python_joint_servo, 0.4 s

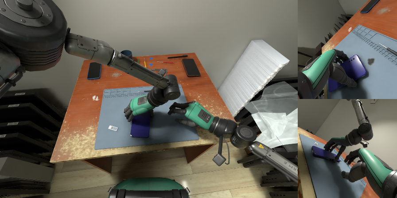R joints -14 56 -15 126 -59 15 97, 395 -104 819, 41 53 -74, 45 59 67, 31, tips 15 24 124, 24 70 125, 6 70 125, -10 40 66, -22 39 59. L joints 110 -2 -129 89 99 -89 173, 430 39 778, 1 1 -100, -3 -100 -1, 78, tips 14 6 125, 22 -87 125, 4 -88 125, -13 -88 122, -27 -91 109. Torso joints 218. Base. Head 0 44. Camera 148 0 1259, 60 0 -80, 0 -100 0
right.servo_j([-0.244, 0.982, -0.254, 2.206, -1.024, 0.258, 1.687])
right.gripper.move(0.031)
right.move_thumb(0.015, 0.024, 0.124)
right.move_index(0.024, 0.070, 0.125)
right.move_middle(0.006, 0.070, 0.125)
right.move_ring(-0.010, 0.040, 0.066)
right.move_little(-0.022, 0.039, 0.059)
left.servo_j([1.917, -0.037, -2.255, 1.546, 1.722, -1.550, 3.011])
left.gripper.move(0.078)
left.move_thumb(0.014, 0.006, 0.125)
left.move_index(0.022, -0.087, 0.125)
left.move_middle(0.004, -0.088, 0.125)
left.move_ring(-0.013, -0.088, 0.122)
left.move_little(-0.027, -0.091, 0.109)
torso.move(0.218)
base.move(0.000, 0.000, 0.000)
head.move(0.003, 0.766)

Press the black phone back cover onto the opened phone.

right.servo_j([-0.244, 0.983, -0.254, 2.207, -1.024, 0.258, 1.687])
right.gripper.move(0.030)
right.move_ring(-0.009, 0.040, 0.066)
right.move_little(-0.021, 0.038, 0.059)
left.servo_j([1.949, -0.017, -2.228, 1.577, 1.733, -1.577, 3.011])
left.gripper.move(0.096)
left.move_thumb(0.015, 0.011, 0.124)
left.move_index(0.021, -0.101, 0.126)
left.move_middle(0.004, -0.103, 0.126)
left.move_ring(-0.013, -0.102, 0.122)
left.move_little(-0.028, -0.102, 0.104)
head.move(0.004, 0.766)
